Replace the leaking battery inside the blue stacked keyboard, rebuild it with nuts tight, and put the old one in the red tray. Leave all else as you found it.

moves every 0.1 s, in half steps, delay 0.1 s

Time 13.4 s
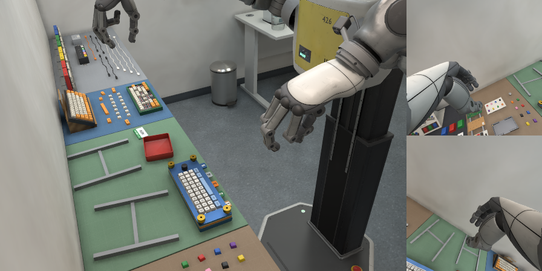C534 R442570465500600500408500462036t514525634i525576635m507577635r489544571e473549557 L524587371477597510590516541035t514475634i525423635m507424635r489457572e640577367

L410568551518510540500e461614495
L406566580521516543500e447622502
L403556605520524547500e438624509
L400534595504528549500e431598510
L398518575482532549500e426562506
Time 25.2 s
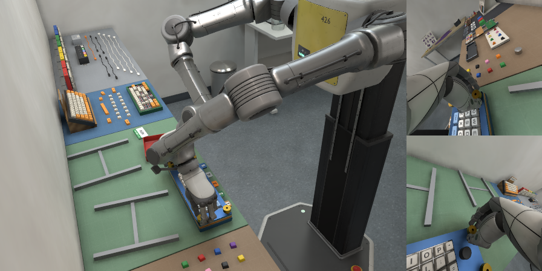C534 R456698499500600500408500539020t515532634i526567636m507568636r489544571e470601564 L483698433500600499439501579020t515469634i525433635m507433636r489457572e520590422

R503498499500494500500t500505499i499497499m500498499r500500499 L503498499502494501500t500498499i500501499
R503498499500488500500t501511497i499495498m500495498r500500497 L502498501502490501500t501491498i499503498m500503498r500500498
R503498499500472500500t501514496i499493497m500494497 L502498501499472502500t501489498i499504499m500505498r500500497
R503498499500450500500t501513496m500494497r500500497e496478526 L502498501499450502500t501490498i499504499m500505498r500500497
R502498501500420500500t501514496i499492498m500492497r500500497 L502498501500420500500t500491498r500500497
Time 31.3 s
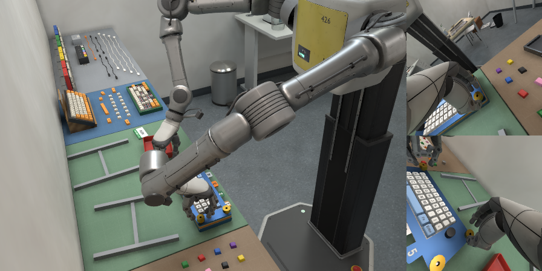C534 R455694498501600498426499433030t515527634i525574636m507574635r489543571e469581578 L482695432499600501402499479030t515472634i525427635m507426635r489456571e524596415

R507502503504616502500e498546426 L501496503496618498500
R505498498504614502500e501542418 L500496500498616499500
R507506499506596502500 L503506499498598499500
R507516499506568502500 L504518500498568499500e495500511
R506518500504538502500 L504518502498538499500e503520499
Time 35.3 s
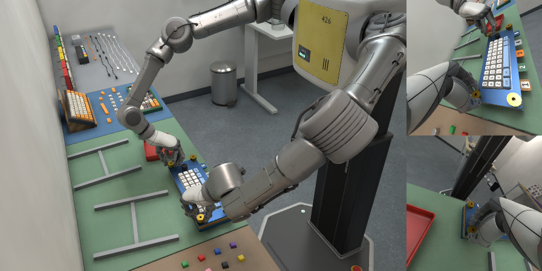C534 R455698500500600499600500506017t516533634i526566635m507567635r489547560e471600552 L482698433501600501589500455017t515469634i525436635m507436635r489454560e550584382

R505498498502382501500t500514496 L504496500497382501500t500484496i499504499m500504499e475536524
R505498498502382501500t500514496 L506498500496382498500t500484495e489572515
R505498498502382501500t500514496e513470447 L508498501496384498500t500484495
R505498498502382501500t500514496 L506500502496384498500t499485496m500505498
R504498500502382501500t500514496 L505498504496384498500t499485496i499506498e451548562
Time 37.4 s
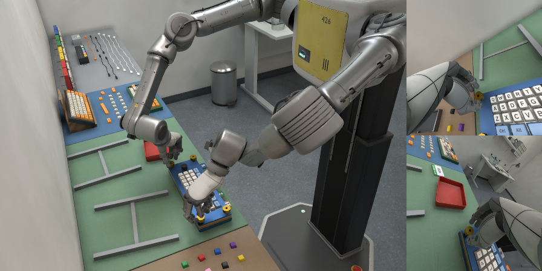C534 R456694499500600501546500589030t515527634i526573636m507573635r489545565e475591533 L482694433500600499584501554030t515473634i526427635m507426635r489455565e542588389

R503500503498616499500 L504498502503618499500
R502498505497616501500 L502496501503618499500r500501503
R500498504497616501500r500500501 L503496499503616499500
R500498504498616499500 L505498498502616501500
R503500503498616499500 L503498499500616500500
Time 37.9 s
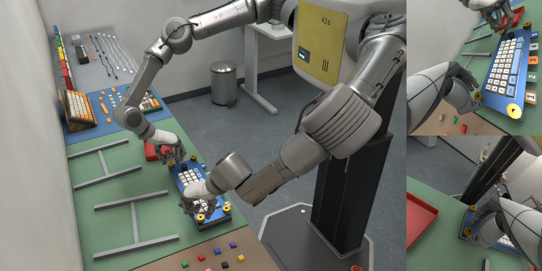C534 R456694499499600501600501506030t515527634i526573636m507574635r489544571e471599553 L482694433500600499590500456031t515473634i526426635m507426635r489457571e553584380

R503498503497616501500e496492611 L502500496501616498500
R501498503497616501500 L500498500502616496500
R501498503496616500500 L502498501501616498500
R503498503496618500500 L501498503501618498500
R504498502497618501500 L499496502501618498500
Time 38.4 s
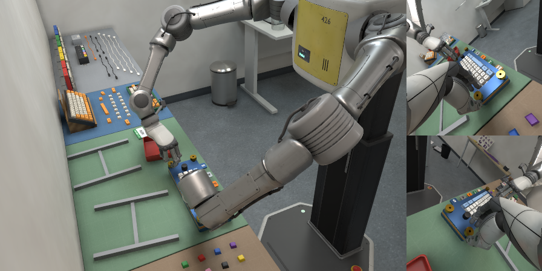C534 R455694499500600501557501418030t515527634i526573636m507574635r489544571e470596580 L483694432499600499508499400031t515473634i526426635m507426635r489457571e546591386

R504498500497616501500 L499496502499616497500
R506496496497616501500 L502498501499616497500
R506494496497616501500e485428437 L502498501499616497500
R503494497498616504500e487462436 L502496501498616499500
R503498503501616503500e494516461 L501496503498616499500
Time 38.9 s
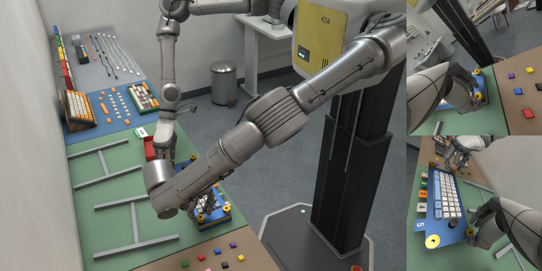C534 R456694498502600499459500409030t515527634i526573636m507574635r489544571e469581582 L482694433499600501419500442031t515473634i526426635m507426635r489457571e529596408

R505502509504616502500e498548467 L503496503496616498500e463492569
R505500509504616502500e498552447 L500496504496616498500
R506498502504616502500e498544426 L501498503498618499500e478472543
R507498499504616502500 L502498501498618499500
R508506497506598502500e504544426 L503506499498598499500
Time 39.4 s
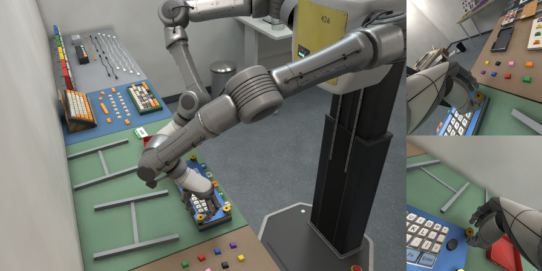C534 R455694499501600498401501488030t515527634i526573636m507574635r489544571e468588571 L482694433500600500408500539031t515473634i526426635m507426635r489457571e520590422

R507518499506568502500 L502516501498568499500
R504518500503536503500 L502520501500538500500
R504510502501514503500 L501510503499516502500
hold
R504498500
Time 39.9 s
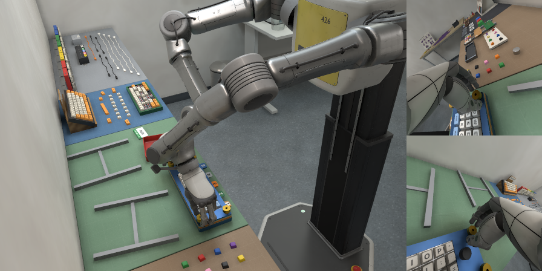C534 R455697499500600500409500541030t515527634i526573636m507574635r489544571e470596561 L482698433500600500442500581031t515473634i526426635m507426635r489457571e518585426

Rt500501500i500499500 Li500501500
Rt501504500i500495500m500496500 L503498499500498500500t500497500i500504500m500503500
Rt501505500i500494500m500495500 Lt501496500i500505500m500504500
R500498500500498500500t501505500i500494500m500495500 L502498501500496500500t501496500i500505500m500504500
Rt501504500i500494500m500495500 Lt501496500i500505500m500505500
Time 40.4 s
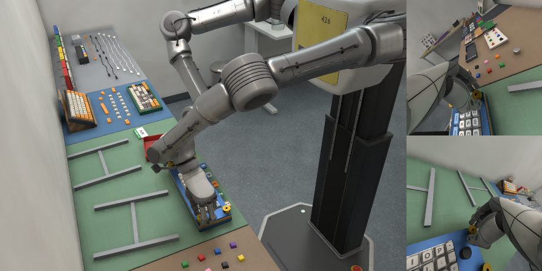C534 R456697499500600500409500540023t515531634i526569636m507570635r489544571e470596561 L482698433500600500441500581025t515470634i526429636m507428635r489457571e518585426

R502498501500498500500t500499500i500494500m500495500 L504498500500498500500t500501500i500505500m500504500
R504498500500496500500t500502499i500498499m500499499 L504498500500498500500i500506500m500505500
Rt501509497i499497498m500498498r500500499 L503498499i499501500m500505500
Rt501514496i498494497m500495497r500500497 L502498501500496500500m500505500
R503498499500496500500t501515496i498492497m500493497 L502498501500494500500t500495499i499504499m499501499
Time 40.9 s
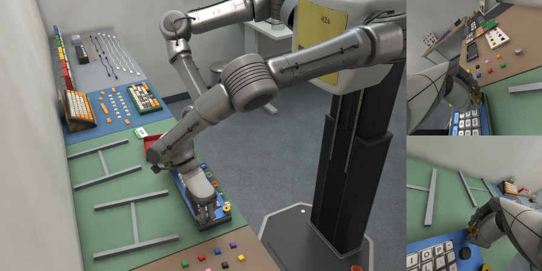C534 R456698499500600500408500538018t516532634i526566636m507568635r489544571e469596561 L482697433500600499439501579020t515471634i526435636m507434636r489457571e518586426

R502498501500492500500t501513497r500500497e499492497 L502498501500492500500t501489498i499507498m499503498r500499497
R502496501500478500500t501513497r500500497 L502498501500480500500t501485496i499509497m499506496r500500497
R502496501500460500500t501513497r500500497 L502498501500460500500t501489497m500506497r500500497
R502496501500432500500t501513496r500500497e496480535 L504498502501432503500t500489497r500500497
R503498499500404500500t501513496m499494498r500501497 L502498501501404503500t500488497r500500497
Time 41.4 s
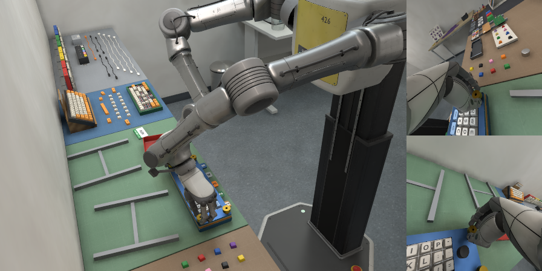C534 R456698499500600500403500523017t516533634i526566635m507567635r489544566e469594563 L482698433501600499427501569017t516468634i526436636m507435635r489457568e519589425

R503496499500388500500t501513496r500501497e499464566 L503498499500388500500t500488497r500499497
R501496498498382499500t501514496i499493498r500501497e502464570 L503498499500384500500t500488497r500499497
R501496498498382499500t501514496r500501498 L503498499501384503500t500487497r500499497
R503496499498380499500t501514496r500501499e508492564 L503498499501382503500t500488497r500499497
R503496499498382499500t501515496r500502499 L503498497502384501500t500488497i498509497
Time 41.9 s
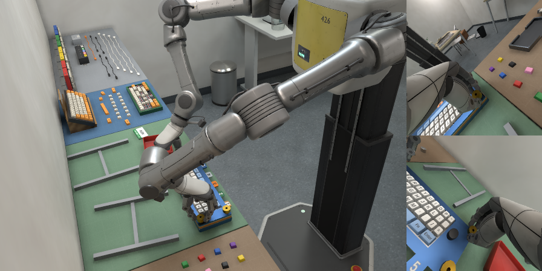C534 R456698499500600501424501435017t516532634i525565635m506566635r489545561e469586579 L482697433500600499402500481017t516468634i526435636m507435635r489455563e525601417

R502496501498382499500t501515496 L503498497502384501500t500488496r500499498
R499498502498382499500t501515496 L503498497501382503500t500488496r500499499
R500498500499382497500t501515495m500496498 L503498497501382503500t500487496r500499499
R500496500501382498500t501515496 L503498497501384503500t500488497
R501498498501384498500t500514496 L503498497501384503500t500488497
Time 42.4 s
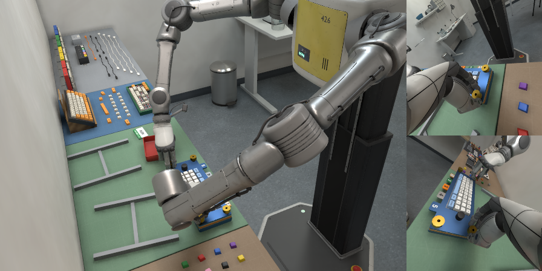C534 R456698499499600501518501402017t516533634i526565635m506566635r489547560e471592586 L482697433501600499467499406017t516468634i526436636m507435635r489454560e540602395

R501498498501384498500t500514496 L505498498500382504500t500488497
R501496498501382498500t500513496m500494498 L505498498500382504500t500488497
R502496496500382500500t500513496 L504498500500382504500t500488497
R502498496500382500500t500513496 L504498502501384503500t500488497
R502498496503382499500t500514496 L503496503501384503500t500488497m500506498e444414531
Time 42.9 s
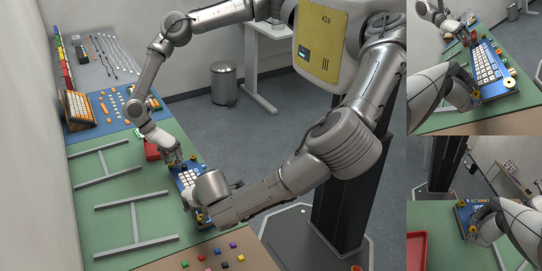C534 R456697500499600499594500465017t516533634i526566635m506567635r489547560e470598563 L482698433501600499564499423016t516468634i526435636m507434635r489454560e555594380

R503496497503382499500t500514496m500495498 L503494503501384503500t500487496e437438543
R503496497502382501500t500514496 L502496501497382503500t500485496m500504499e458490535
R503496497502382501500t500514496 L504496500496382500500t500485496e482540518
R505496498502382501500t500513496 L509498499496384498500t500484496i499506498m500502499
R505498498502382501500t500513496e512472449 L508498501496384498500t500484496
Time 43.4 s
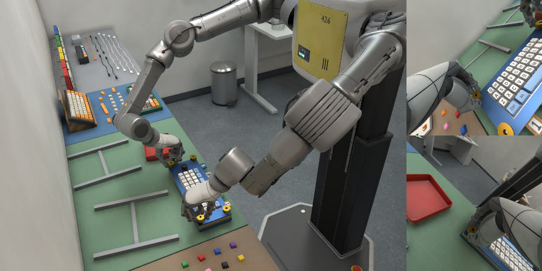C534 R455697499500600499578500563017t516533634i526566635m506567635r489547560e474597538 L481697433500600502599500517017t515470634i526437635m507436635r489454560e546585385

R505498498502382501500t500514496 L506498502494384500500t500486496i498508497m499504498
R504496500502382501500t500514496 L505498504494382500500t500486496e451548562
R505496498502410501500t499514496 L505496504496412498500t500486496
R505498498500456500500t499514496 L505496504496458498500t500486496m500504499
R504498500500488500500t499514496 Lt500486496
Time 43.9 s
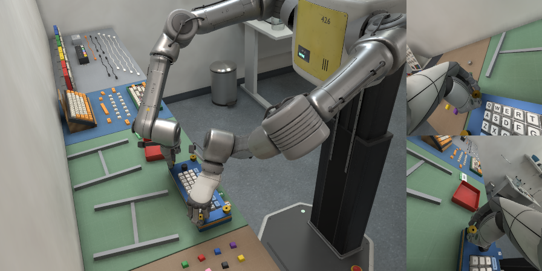C534 R455697499500600500491500600017t516533634i526565635m506567635r489547560e476585529 L482697432500600501542499591017t515469634i526436635m506435635r489454560e537597396

Rt499513496 Lt500487496i498509497
Rt499512497 Lt500487496
Rt500506498i499496499m500497499 Lt500494499i499504499m500502499
R504498500500502500500t500499500i500501500m500501500 L504498502t500501500i500499500m499500500
R504496500500504500500 L504496502500506500500m500499500
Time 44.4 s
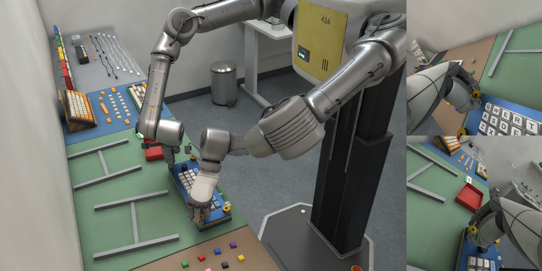C534 R455697499500600500486500599018t516533634i526566635m506567635r489547560e476585529 L482697433500600500537500593018t515469634i526435636m507434635r489454560e536597398

R504494502500508500500m500501500 L504494502500508500500
R504486502499516502500t500499500i500501500 L504488502500518500500t500501500i500500499m500499500
R502478501499530502500t500499500m500502500 L502478501500530500500t500502500i500499500m500498500
R502480501500556500500t499495500i500505500m500504500r500499501 L501478503500556500500t499505500i499495500m500494500r500501501e518466473
R501490503498588499500t499496500i500506500m500504500r500498505 L501488503500588500500t499504500i499492500m500494500r500502505e533458457
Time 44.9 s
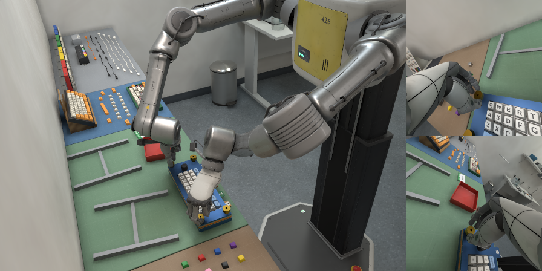C534 R456694499499600500503500600022t515531634i526569636m506570635r489547560e475584530 L482695433500600500552500585022t515471634i526433636m507432636r489454560e538595395

R501498503498608499500i500504500m500503500r500497507 L502496501500610500500t500501500i499494500r500501506e545460449
R499500502500616500500r500498507 L502498501502616501500i500498500r500501506
R501500503500616500500r500499506 L502498501502616501500r500501506e552472452
R503500503497616501500 L504500500502618501500
R502498505497616501500 L504498502502618501500r500501503
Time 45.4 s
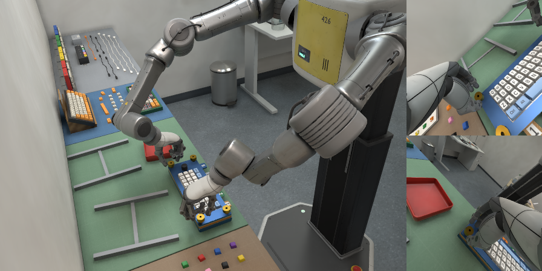C534 R456694499500600501584500555030t515527634i526574636m506574635r489544570e474596539 L482694433500600499600500506030t515473634i526426636m507427636r489456569e548586384

R500498504497616501500r500500501 L504498502503618499500
R500498504498616499500 L503498499501616498500
R502500505498616499500e491498611 L503498497501616498500
R503500503497616501500 L503498499503616499500
R503498503497616501500 L502498501503616499500
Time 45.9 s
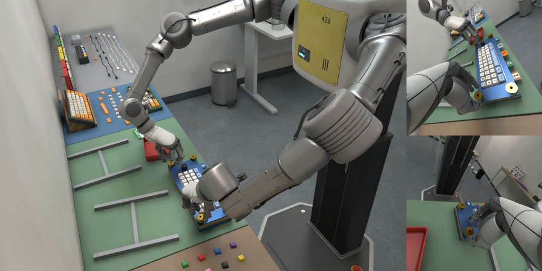C534 R456694499500600502590501457030t515527634i526574636m506574635r489544571e470598563 L482694433500600499557499418030t515473634i526426636m507427636r489457571e553586380

R503496503496618500500 L502498501501616498500
R503496503496618500500 L499496502499618497500
R504498502497616501500 L499496502499616497500
R504498500497616501500 L501498503499616497500
R506496496497616503500 L502498501499616497500
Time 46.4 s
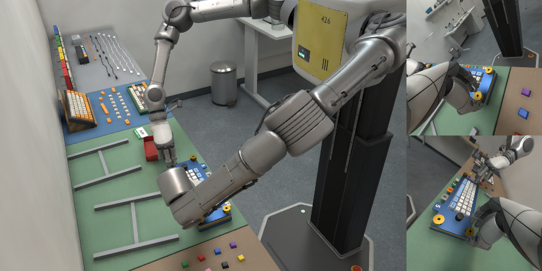C534 R455694499501600501509501400030t515527634i526574636m506574635r489544571e471591587 L482694433499600500459500409030t515473634i526426636m507427636r489457571e538593394

R506496496498616504500e485430437 L502498501499618497500
R503494497499616502500e487462436 L502496501498618499500
R501498503501616503500e494514461 L503498503498618499500e458502582
R504500506503616503500e498548469 L501496503496616498500
R508502508504616502500e498552447 L501496503496616498500e471484555
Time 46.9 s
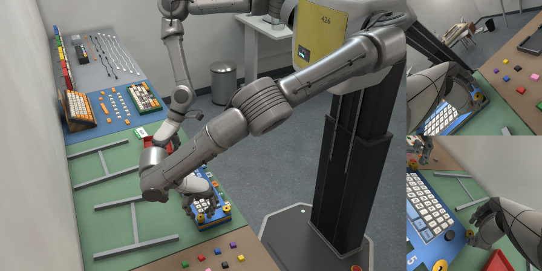C534 R455694498501600499419500441030t515527634i526574636m506574635r489544571e469580578 L483694433499600501401500489030t515473634i526426636m507427636r489457571e524595415

R507500503504616502500e498544426 L501496503498616499500
R507498499504616502500e501540414 L502498501498616499500
R507504499504596502500 L502506501498598499500e486468529
R506516500504568502500 L502518501498570499500
R504518500504538502500 L503518503500538500500
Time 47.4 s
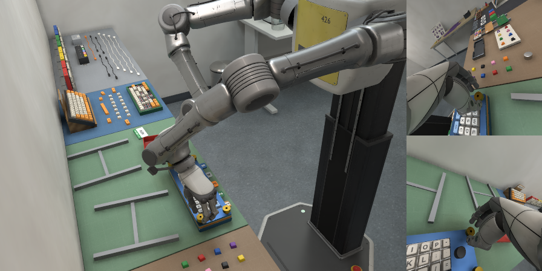C534 R456695499501600499405501530030t515527634i526574636m506574635r489544571e469591564 L482695433500600500432500574030t515473634i526426636m507427636r489457571e519585424

R504510500 L501508503500516500500
L502500501
R503498499501500503500
R503498499
Ri499498500 Li500501500m500501500
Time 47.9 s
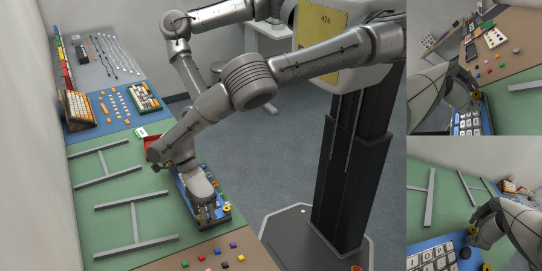C534 R456697499500600500409500541030t515527634i526574636m506574635r489544571e470595560 L482697433500600500441500581030t515473634i526426636m507427636r489457571e518585426

R502498501500498500500t501503500i499495500m500497500 L503498499499498502500t500497500i500504500m500504500
Rt501504500i500494500m500495500 Lt501496500i500505500m500505500
R502498501500498500500t501504500i500494499 L502498501500498500500i500506500m500506500
R503498499500498500500t501504500i500494499m500495500 L502498501500496500500t501496501i500506500m500506500
R503498499500496500500i500497500m500495500 Li500506500m500506500
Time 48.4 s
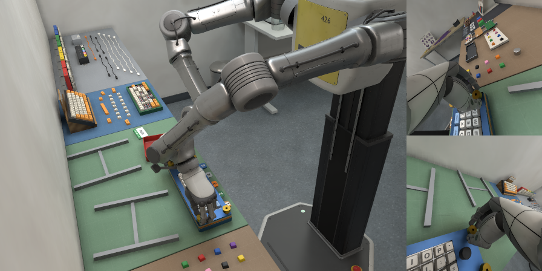C534 R456697499500600500408500540021t515531634i526567635m506569635r489544571e469595560 L482697433500600500440500580021t515470634i526432636m507433636r489457571e518585425

Rt500499500i499500500m501500500 Lt500499500i500502500m500501500
R503498499500498500500t500505499i499498499m500498499r500500499 L502500501500498500500t500494498i499503499m500503498r500500499
R503498499500498500500t501510498i499495498m500496498r500500497 L502500501t501488496i499505498m500506497r500500497
R502498501500496500500t501509498 L502498501500496500500t501486495i498507497m500507496
R502498501500492500500t500509498i499494499m500494498r500500497 L503498499500492500500t501487496r500500497
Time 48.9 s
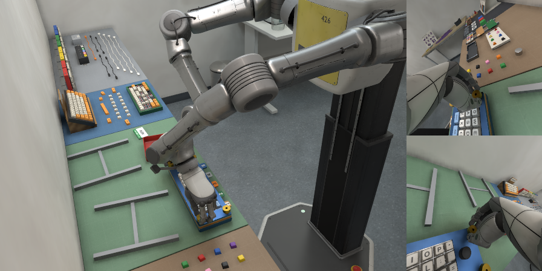C534 R456697499500600500407500538018t516533634i525567635m507568635r489544569e469595561 L482697433500600500439500579017t516468634i526434636m507434636r489457569e518586426

R502498501500478500500t500508498r500500497 L503498499500478500500t501486497i499509498m499509497r500500497
R502498501500460500500t500509497m500495498r500500497e496482520 L504498500499458502500t501486497r500500497
R502498501500432500500t500509497r500500497 L504498502499432502500t501485496m500508497r500499497
R503498499500404500500t500510497r500501497e496468557 L502498501502406501500t501485496i498507497r500499497
R503496499500388500500t501512497i500494498m500495498r500501497e499466566 L502498501502390501500t501485496r500499497
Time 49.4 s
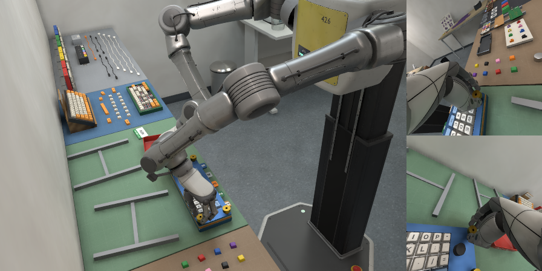C534 R456697499500600501400500501017t516533634i525566636m507567635r489544564e469592565 L482697433500600499414500551016t516468634i527436636m507435636r489456564e519590424

R503496499498384499500t501514497m500495498r500501497e502466570 L503500499502384501500t501485496i498508497r500499497
R503496499498382499500t501514496i499494498m500494498r500501498 L503500499502382501500t501486496r500499498
R503496499498382499500t501515496e508492564 L503498499502384501500t501486496r500498499
R503496499498382499500t501514496r500502499 L503498497501384503500t501486496r500498499
R502498501499382497500t501515496 L503500497501384503500t501486496
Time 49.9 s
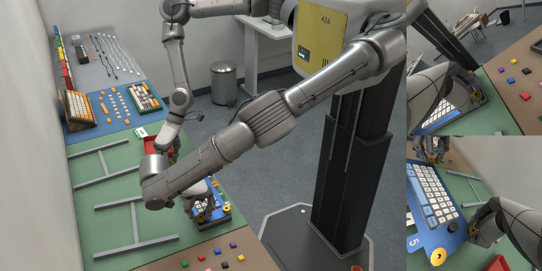C534 R456697499499600501447500415017t516532634i525565635m507566635r489545561e469585582 L482697433500600499412500452016t516468634i526435636m507435636r489454561e527602413

R502498501499382497500t501515496m500496498 L505498498501384503500t501486496
R500498500499382497500t501515496 L505498498501384503500t501485496
R500498500499382497500t501514496 L503498497501382503500t501485496e579488414
R500498500500382500500t501514496 L503498497503382503500t501485496
R501498498500384500500t501514496m499494498 L505498498503384503500t501485496
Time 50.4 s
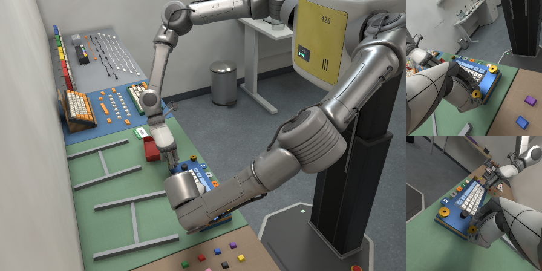C534 R456697500499600500547500412017t516533634i525566635m507567635r489547560e470593583 L482697433501600499497499400016t516467634i526435636m507434636r489453560e544601390

R501498498501382498500t501513496i499493498 L505498498501384503500t501486496
R501498498503382499500t500513496 L504498500499384502500t501486496
R501498498503382499500t500513496 L505498504501384503500t501486496
R503496497502382501500t500513496 L504498506500384504500t501486496e449420529
R503498497502382501500t500513496 L502496505498384504500t501486496e436438545
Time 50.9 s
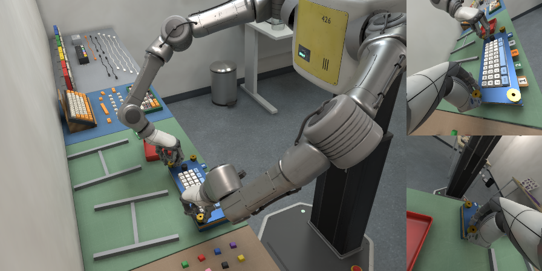C534 R456697499500600499600500496017t516533634i526566636m506567635r489547560e470599557 L482697433501600501585500447016t516467634i526435636m507435635r489453560e554589380

R503498499502382501500t500513496 L502496501497384501500t501485496i498507498e455488536
R503498499502384501500t500513496 L504498500496382500500t502484496m499506498e476532522
R505496498502382501500t500513497 L508500501496384500500t502484495
R503496497504382502500t500513497e513472447 L508500501496384498500t502484495i499506498e453542552
R503498497502382501500t500513496 L506498502496384498500t502484495e444540563
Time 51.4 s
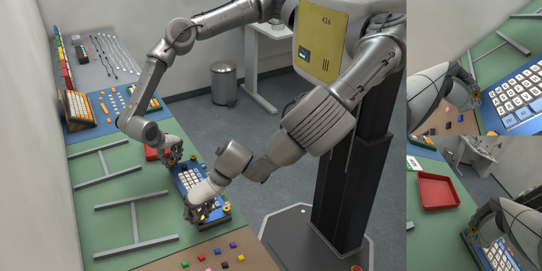C534 R456697499500600499554501584017t516533634i526566636m506567635r489547560e474594535 L482697432499600502589500547016t516468634i526435636m506435636r489453560e544587387

R503498499502384501500t500513496 L505498504494384498500t501485496i499508497
R504496500502410501500t500513496 L505496504494412498500t501485496
R505490498502456501500t500513496 L505492504496458498500t501485496e476516531
R503488499500488500500t500513496 L503486503t501485496i498507498
R503484499t500513496 L503484503t501485496m500507497
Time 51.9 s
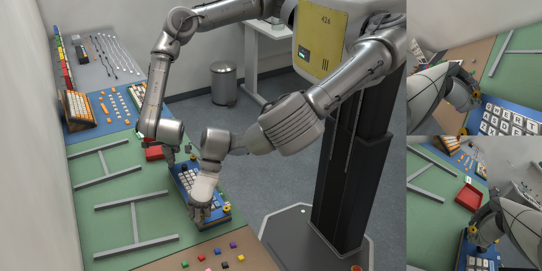C534 R456696499500600500486500599017t516533634i526566636m506567635r489547560e476584529 L482696432500600501536499593016t516468634i526435635m506435636r489453560e535595398

R504486502t500513496 L503486503t501485496
R504492502t500513496 Lt501485496
Rt500513496 Lt501485496
Rt500513496 Lt501485496
Rt500513496 Lt501485496
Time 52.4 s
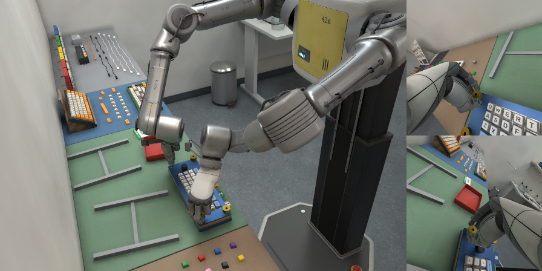C534 R456694499500600500486500599017t516533634i526566636m506567635r489547560e475582529 L483695433500600500537500593016t516468634i526435636m506435636r489453560e535594398

Rt499513496 Lt501485496
Rt499513496 L501496503t501485496
R503498503t499513496 Lt501485496
R502498505t499513496 Lt501485496
Rt499513496 Lt501485496
Rt499513496 Lt501485496
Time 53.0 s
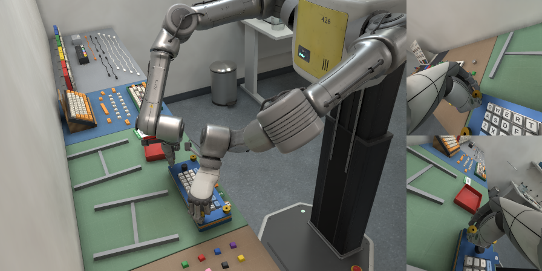C534 R456695499500600500486500599017t516533634i526566636m506567635r489547560e475582530 L482694433500600500537500593016t516468634i526435636m506435636r489453560e535593398

Rt499513496i498492497 Lt501485496
R502496501500504500500t499513496 L501496503500502500500t501485496
R502490501500518500500t499513496 L501490503500516500500t501485496
R502482501500536500500t499513496i499493498m501495498 L501482503499534502500t500485496
R501478498500564500500t499513496 L497476503500560500500t500485496e517466475
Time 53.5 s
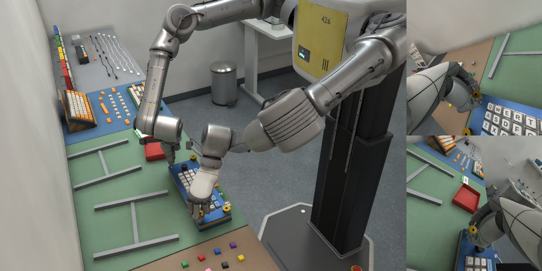C534 R456694499500600500494500600017t516533634i525565635m506567635r489547560e475583530 L482693433500600500544500590016t516468634i526435636m506435636r489453560e535593397

R500478496500590500500t499513496 L493476506500584500500t500485496e529454462
R497484492500606500500t499513496 L488484508500602500500t500485496e534460460
R496492490500610500500t499513496 L487492510500608500500t500485496e542468457
R496498488497614501500t499513496 L485498511500612500500t500485496e536472465
R496500488497614501500t499513496 L480500511502612501500t500485496e528482473
